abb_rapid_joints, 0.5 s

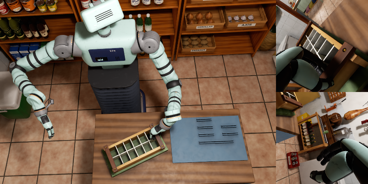R joints 17 72 -8 125 70 -65 25, 475 -321 203, 39 -16 -91, 79 56 24, 24, tips 13 21 105, 18 57 105, 3 57 105. L joints 28 29 2 101 98 -117 -11, 483 248 103, 13 7 -99, -35 94 2, 18, tips 13 -22 105, 18 -52 105, 3 -52 106. Torso joints 319. Base. Camera 910 188 1487, -45 -2 -89, 4 100 -4
T_ROB_R: MoveAbsJ [16.8,72.2,-8.4,124.7,69.7,-64.6,24.8], vmax, fine, tool0;
T_ROB_R: g_MoveTo 23.8;
T_ROB_R: Set_thumb [12.5,20.9,104.6];
T_ROB_R: Set_index [17.8,57.4,105.0];
T_ROB_R: Set_middle [3.5,57.3,105.4];
T_ROB_L: MoveAbsJ [28.0,28.9,2.2,100.6,97.6,-117.4,-11.3], vmax, fine, tool0;
T_ROB_L: g_MoveTo 18.0;
T_ROB_L: Set_thumb [13.0,-21.5,104.7];
T_ROB_L: Set_index [18.0,-52.3,105.2];
T_ROB_L: Set_middle [3.1,-51.8,105.5];
Set_torso [318.8];
Set_base [0.0,0.0,0.0];

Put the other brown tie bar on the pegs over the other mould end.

T_ROB_R: g_MoveTo 23.9;
T_ROB_R: Set_thumb [12.5,20.4,104.5];
T_ROB_R: Set_index [17.8,57.3,105.0];
T_ROB_L: MoveAbsJ [27.6,28.5,2.5,100.2,97.0,-116.8,-12.3], vmax, fine, tool0;
T_ROB_L: g_MoveTo 22.4;
T_ROB_L: Set_thumb [13.0,-18.4,104.7];
T_ROB_L: Set_index [17.8,-54.9,105.4];
T_ROB_L: Set_middle [3.8,-54.2,105.6];
Set_base [0.0,-0.2,0.0];
